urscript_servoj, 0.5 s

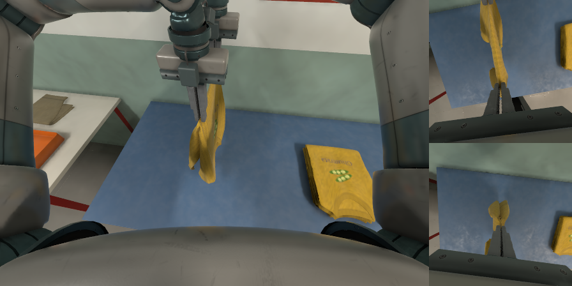R joints 112 13 -98 82 -68 90 -102, 626 -1 428, 0 -1 -100, -18 -98 1, 2. L joints 109 23 -81 124 113 -93 93, 412 39 430, 0 -1 -100, -18 -98 1, 6. Torso joints 807. Base. Head 0 56. Camera 128 1 719, 56 0 -83, 0 -100 0
servoj([1.9591, 0.2195, -1.7175, 1.4323, -1.1909, 1.5725, -1.7724]) # right
rq_move(250) # right
servoj([1.8965, 0.3958, -1.4106, 2.1665, 1.9731, -1.6198, 1.6249]) # left
rq_move(243) # left
set_torso([0.807])
set_base([0.000, 0.000, 0.0000])
set_head([0.0008, 0.9775])

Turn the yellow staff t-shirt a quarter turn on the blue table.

servoj([1.9769, 0.2517, -1.7309, 1.4921, -1.1788, 1.5655, -1.6317]) # right
rq_move(254) # right
servoj([1.8764, 0.4286, -1.3832, 2.1921, 1.9832, -1.6319, 1.5089]) # left
rq_move(240) # left
set_base([0.000, 0.000, 0.0003])
set_head([0.0027, 0.9776])
